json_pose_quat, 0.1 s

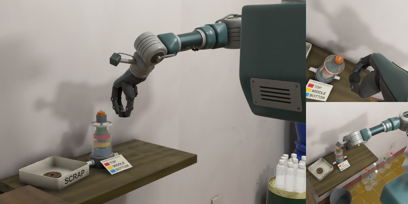R 564 29 160, 4 -1 -100, 99 -13 4, 24, tips 14 28 124, 24 67 125, 6 68 125, -10 43 56, -22 42 51. Base. Camera -334 798 412, 70 -69 -19, -70 -71 0
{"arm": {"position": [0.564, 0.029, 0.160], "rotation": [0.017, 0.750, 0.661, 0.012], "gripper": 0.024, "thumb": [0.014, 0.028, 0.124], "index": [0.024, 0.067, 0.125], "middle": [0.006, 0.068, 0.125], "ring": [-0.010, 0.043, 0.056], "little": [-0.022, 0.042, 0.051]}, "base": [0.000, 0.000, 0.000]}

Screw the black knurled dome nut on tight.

{"arm": {"position": [0.568, 0.040, 0.173], "rotation": [0.015, 0.693, 0.721, 0.013], "gripper": 0.010, "thumb": [0.016, 0.045, 0.119], "index": [0.023, 0.060, 0.123], "middle": [0.006, 0.059, 0.122]}}
